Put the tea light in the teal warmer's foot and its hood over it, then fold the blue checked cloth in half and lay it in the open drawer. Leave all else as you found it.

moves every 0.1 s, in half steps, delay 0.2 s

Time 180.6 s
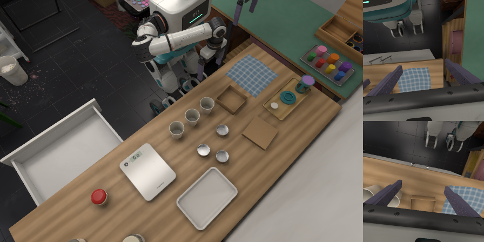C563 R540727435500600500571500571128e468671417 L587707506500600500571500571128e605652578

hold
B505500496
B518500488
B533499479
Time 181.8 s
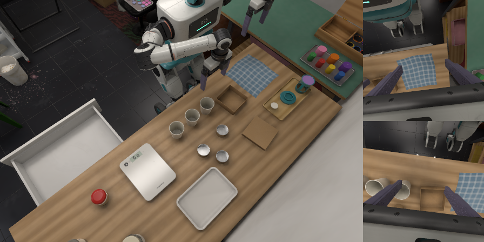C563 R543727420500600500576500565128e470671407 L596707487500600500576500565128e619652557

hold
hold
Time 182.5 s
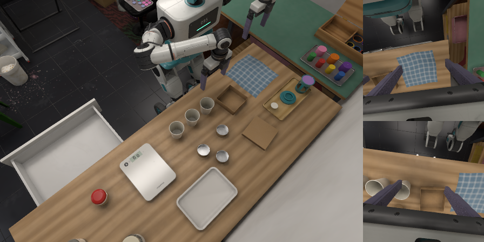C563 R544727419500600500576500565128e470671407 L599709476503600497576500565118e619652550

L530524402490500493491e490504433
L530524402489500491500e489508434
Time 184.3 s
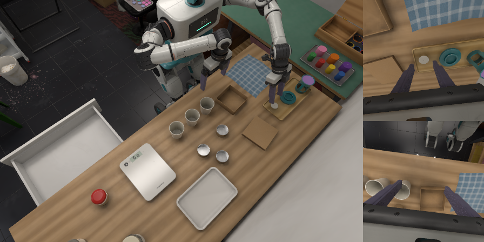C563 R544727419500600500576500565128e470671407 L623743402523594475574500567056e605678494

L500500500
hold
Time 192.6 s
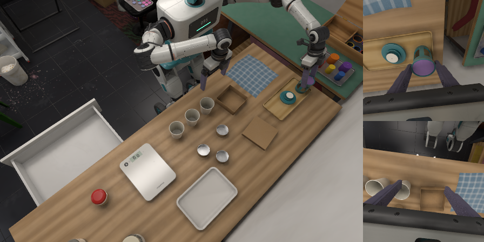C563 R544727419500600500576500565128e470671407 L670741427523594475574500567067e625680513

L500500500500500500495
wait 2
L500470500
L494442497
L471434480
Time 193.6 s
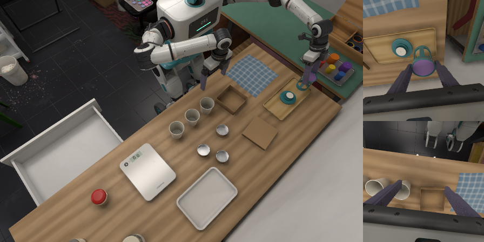C563 R544727419500600500576500565128e470671407 L660728420523594475574500567067e618676507

L455520468
L475530482
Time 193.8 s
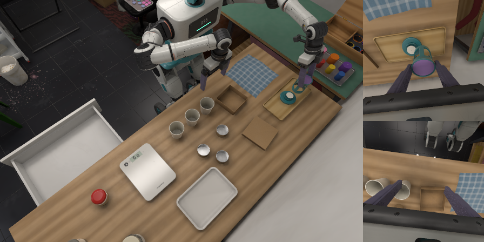C563 R543727419500600500576500565128e470671407 L653728416523594475574500567067e614676503

L492534494e504500504
L500522500e504498507
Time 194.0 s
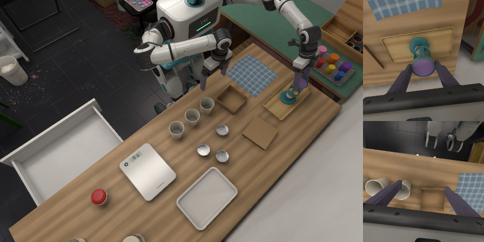C563 R544727419500600500576500565128e470671407 L649731413523594475574500567067e613677502

L500504500
hold
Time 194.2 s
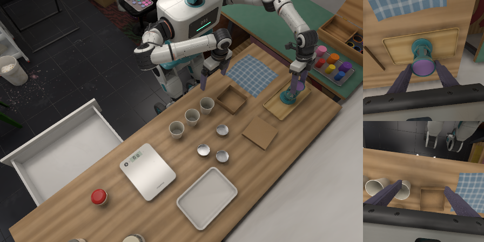C563 R544727419500600500576500565128e470671407 L649734413523594475574500567067e614676502

hold
L500500500
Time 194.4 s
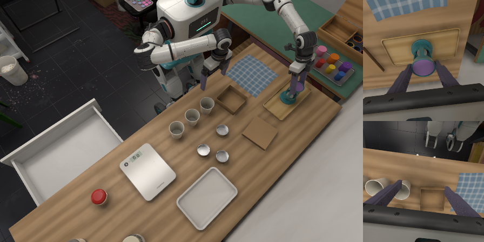C563 R544727419500600500576500565128e470671407 L649734413523594475574500567067e614677502

L500502500
L500504500
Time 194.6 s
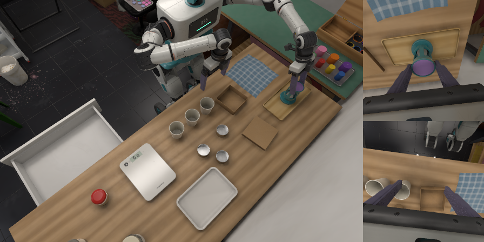C563 R544727419500600500576500565128e470671407 L649734413523594475574500567067e614677502

L500506500
L500508500
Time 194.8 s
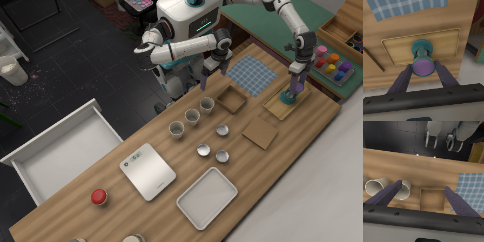C563 R544727419500600500576500565128e470671407 L649735413523594475574500567067e614677502

L500510500
L501512501
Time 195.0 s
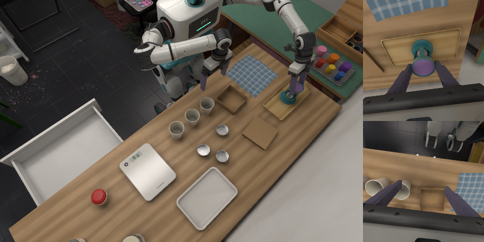C563 R544727419500600500576500565128e470671407 L649736413523594475574500567067e614677502

L501510501
L500506500
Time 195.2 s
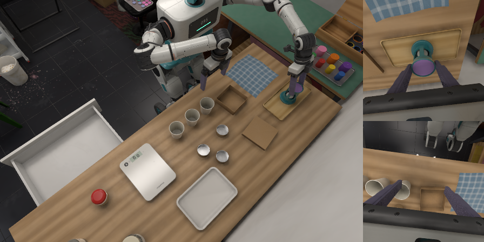C563 R544727419500600500576500565128e470671407 L649737413523594475574500567067e615677502

hold
hold
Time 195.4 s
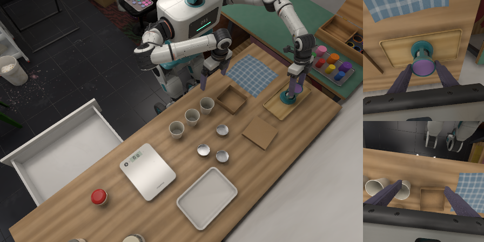C563 R544727419500600500576500565128e470671407 L649738413523594475574500567067e615678502

L500500500500500500517
hold
hold
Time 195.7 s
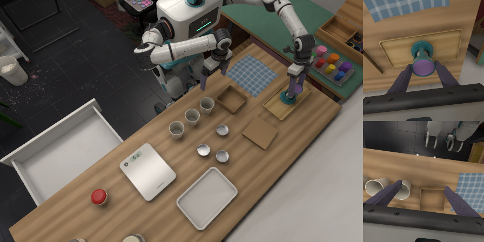C563 R544727419500600500576500565128e470671407 L649738413523594475574500567067e615678502

hold
R501500501500500500489
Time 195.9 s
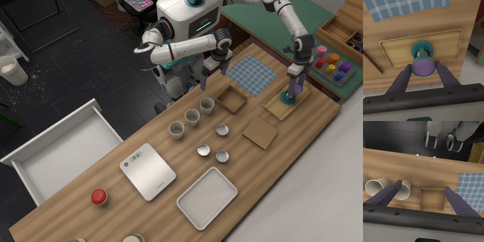C563 R544727419500600500576500565128e470671407 L649738413523594475574500567084e615678502

R517504522 L496482504
R539510548500498500475 L490462512500500500497
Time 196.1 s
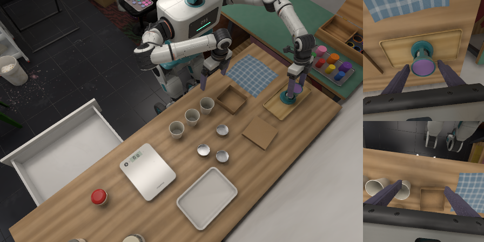C563 R544727419500600500576500565128e470671407 L649738413523594475574500567084e615678502

R555512569 L481448523
R566514581500498500460e578480520 L469448531503500503500
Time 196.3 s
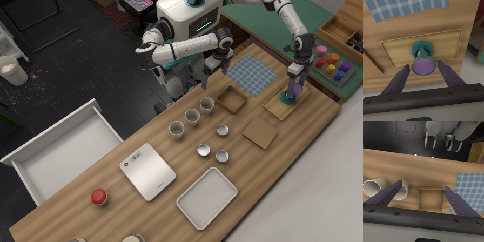C563 R548728424500600500576500565128e475670407 L648734414523594475574500567084e615675504

R570516585500498500500e584480526 L456472541509498510500
R570516585501496499483e585486531 L443508550518498516476
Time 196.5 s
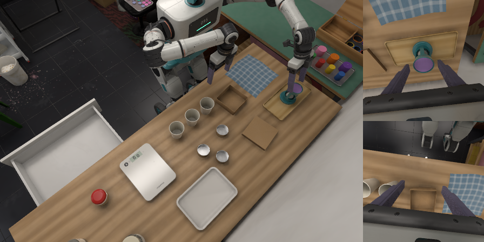C563 R557730435499600500575501566088e484668410 L643727418522595476574500567081e615671507

R571516584501496499500e585490536 L438528554520498519500
R571516584501498499486e585494542 L437534555522498521485
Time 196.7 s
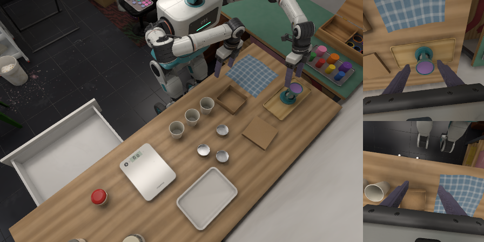C563 R562731442499600500574501567073e494666413 L639728422517597481574500567061e616669509

R570516585500498497500e584496548 L440538553522498521500
R569518584500496497485e581500553 L447546546520496519500
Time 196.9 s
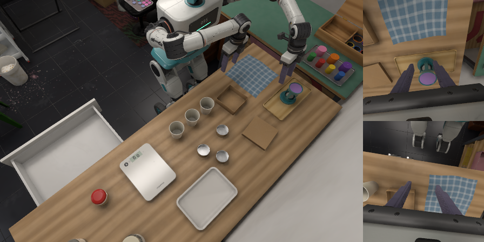C563 R570733452499600500574501567059e504665418 L632732428510599489573500568046e617669511

R565528576 L460550534515498513500
R558540569501498499500 L475552523508500506500
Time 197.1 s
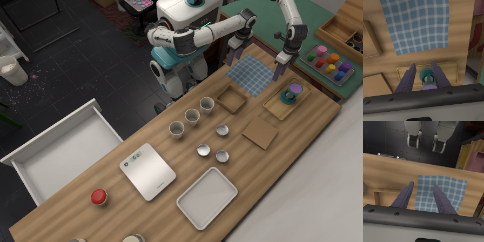C563 R580736463500600500573500569044e513665424 L625738434502600498572500569046e618670511

R540554550 L485554514
R523564528 L493556507
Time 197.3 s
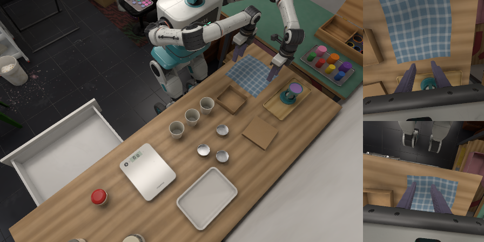C563 R584739469499600500573500569044e521668429 L623743436501600500572500569046e619672511

R509566510 L496552501e507514499
R503558503 L499542499e503510497
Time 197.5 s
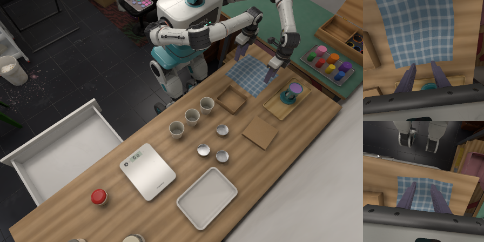C563 R587748472500600500572500569044e525671431 L622750437500600500572500569046e621674512

R500536500 L500524500
L500508500
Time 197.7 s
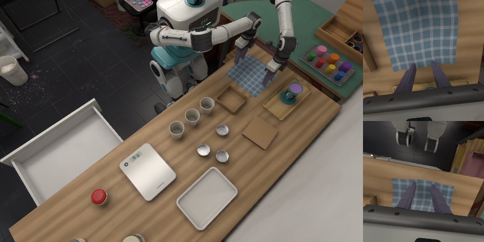C563 R587753473500600500572500569044e526674431 L622754437500600500572500569046e621675511

R500502500
hold
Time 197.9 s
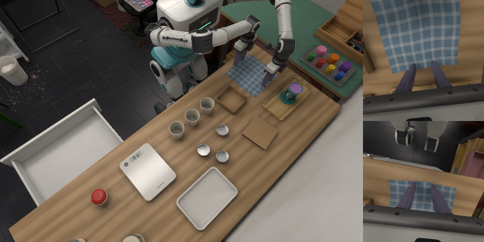C563 R588755473500600500572500569044e527674430 L622755437500600500572500569046e621675511

L500500500
R500508497500498500500 L501508499
R500518497 L501516499500498500500
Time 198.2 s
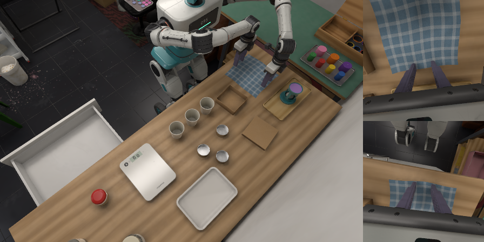C563 R588755473500600500572500569044e527674430 L622755437500600500572500569046e621675511

R500518497 L501514499
L500506500
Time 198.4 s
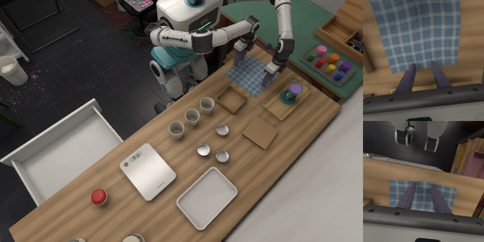C563 R588756472500600500572500570044e527675430 L622756437500600500572500569046e622676511

L500502500
R500502500 L500502500
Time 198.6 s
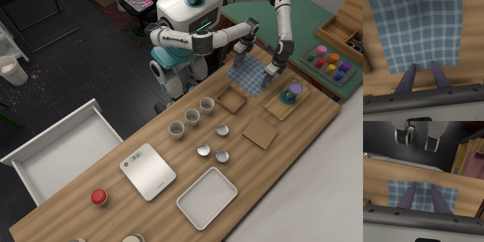C563 R588758472500600500572500570044e527676430 L622757437500600500572500570046e622676511

L500502500
hold
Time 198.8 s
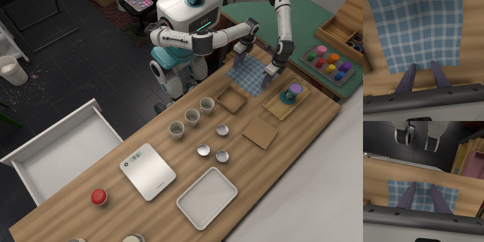C563 R588758472500600500572500570044e527676430 L622757437500600500572500570046e622676511

hold
hold
R500502500 L500502500
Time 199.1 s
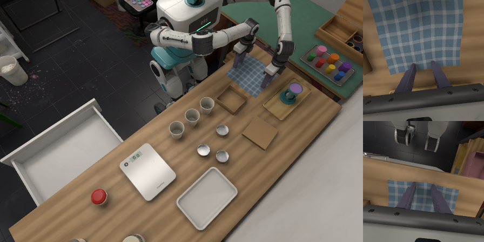C563 R588758472500600500572500570044e527676430 L622758437500600500572500570046e622677511

R500504500 L500504500
R500506500 L500504500
L500504500
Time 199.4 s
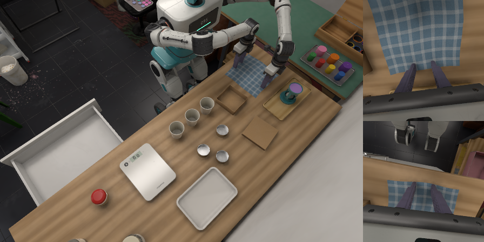C563 R588758472500600500572500570044e527676430 L622758437500600500572500570046e622677511

R500506500 L500504500500500500497
hold
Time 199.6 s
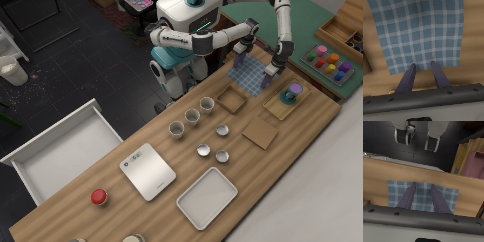C563 R588758472500600500572500570044e527676430 L622758437501600500572500570046e622677511

hold
L500502500501500501496
hold
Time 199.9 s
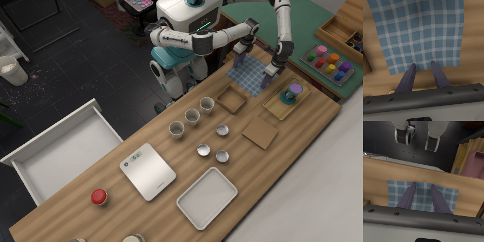C563 R588758472500600500572500570044e527676430 L622758437501600500572500570043e622677511

hold
R500506500500500500493 L500502500500500500493
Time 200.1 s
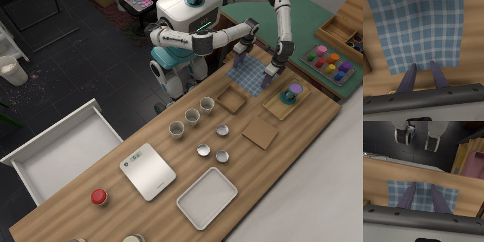C563 R588758472500600500572500570044e527676430 L622758437500600500572500570042e622677511

L500504500
L501506501500500500493
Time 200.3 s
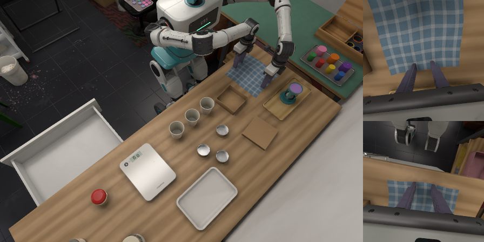C563 R588758472500600500572500570044e527676430 L622758437500600500572500570035e622677511

hold
L503506500500500500493
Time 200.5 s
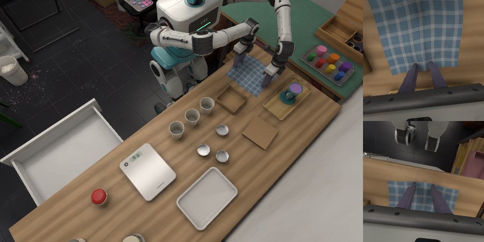C563 R588758472500600500572500570043e527676430 L622758437500600500572500570028e622677511

R500506500500500500493
L500506500500500500493
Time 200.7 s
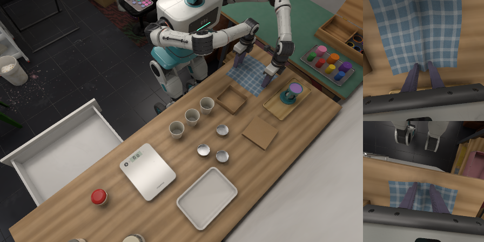C563 R588758472500600500572500570037e527676430 L622758437500600500572500570021e622677511

R500508500500500500493
R500506500 L500506500501500501494
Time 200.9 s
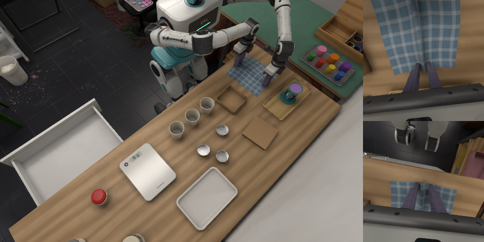C563 R588758472500600500572500569030e527676430 L622758437500600500572500570014e622677511

R500506500501500501493
L503506500500500500497
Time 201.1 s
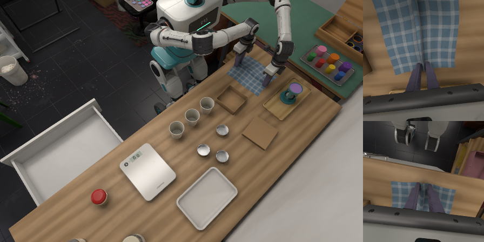C563 R588758472500600500572500569024e527676430 L622758437500600500572500570007e622677511

R500506500500500500493
hold
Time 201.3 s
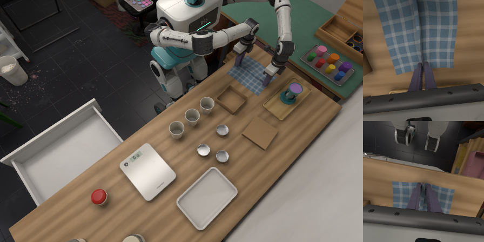C563 R588758472500600500572500569017e527676430 L622758437500600500572500570003e622677511

R500508500500500500497
L500506500500500500497
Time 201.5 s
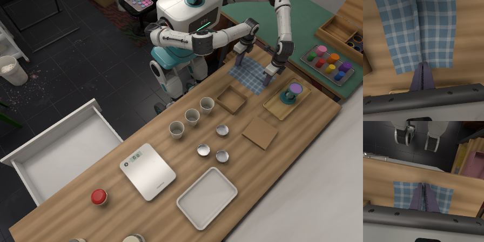C563 R588758472500600500572500569010e527676430 L622758437500600500572500570003e622677511

R500506500500498500497
hold
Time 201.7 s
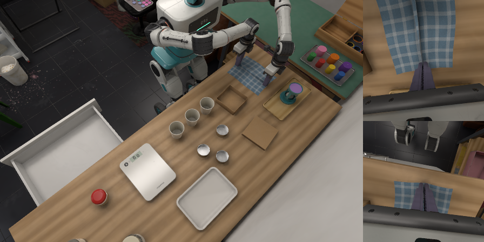C563 R588758472500600500572500569004e527676430 L622758437500600499572500570002e622677511

hold
hold
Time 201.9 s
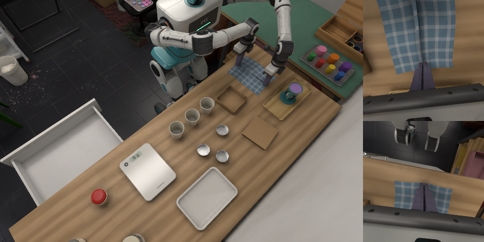C563 R588758472500600500572500570003e527676430 L622758437500600499572500570002e622677511

L501506499501500501500
hold
hold
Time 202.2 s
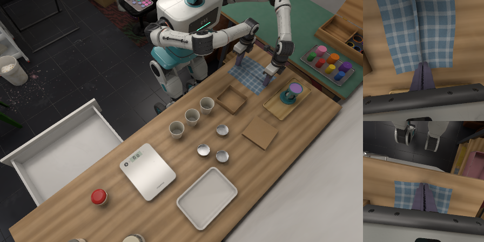C563 R588758472500600500572500570003e527676430 L622758437500600500572500570002e622677511

R500478497 L500478500
R500448497 L499448501
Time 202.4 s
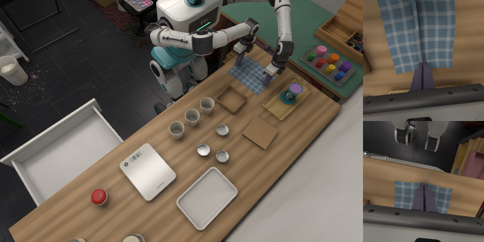C563 R588758472501600500572500570003e527676430 L622758437500600500572500570002e622677511

R501426499 L499424501
R501420499 L497418503
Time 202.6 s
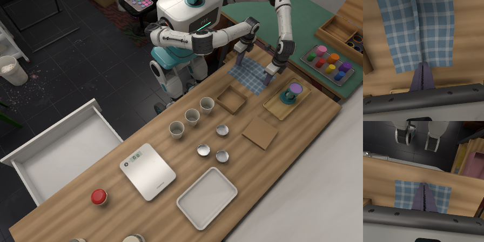C563 R588753472500600500572500570003e526674430 L622753437500600500572500570002e621675512

R501418499 L499418501
R503418500 L500418500499500499500e480466502
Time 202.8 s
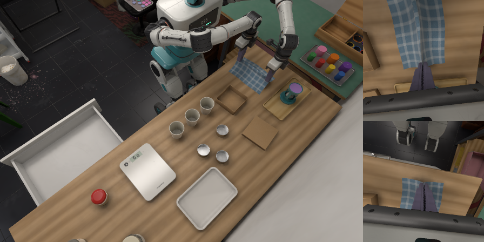C563 R588744472500600500571500570003e525671431 L621744437500600500572500570002e620672513

R503420503493502495500 L501420501495502494500e481460512
R504424504488504490500 L503422500489504488500
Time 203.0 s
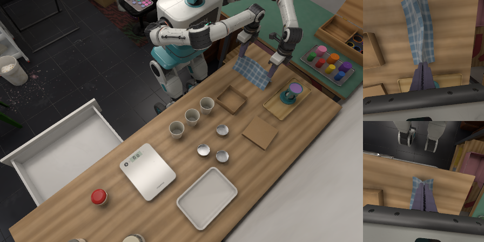C563 R588735472500600500572500570003e524668432 L621735437500600499572500570002e618668513

R508426506482506484500e479446536 L503424500482504484500
R511428506480506481500 L503428500480504481500
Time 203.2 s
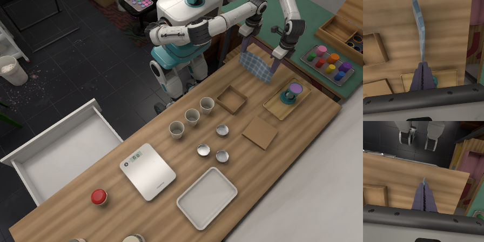C563 R589726472504600495573500569003e522663435 L622726437504600495573500569002e617664515

R510442507481504482500 L504442502481504482500
R507458505485502487500 L503458500486504488500
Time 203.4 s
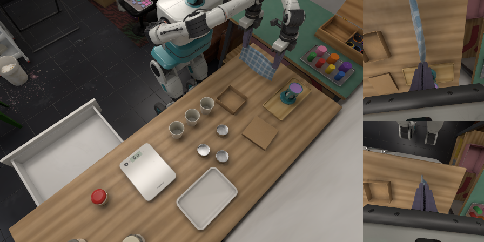C563 R590716473513598486574500567003e520657440 L622716438513598485574500567002e616659521

R506478500493502493500 L501478499492502494500
hold
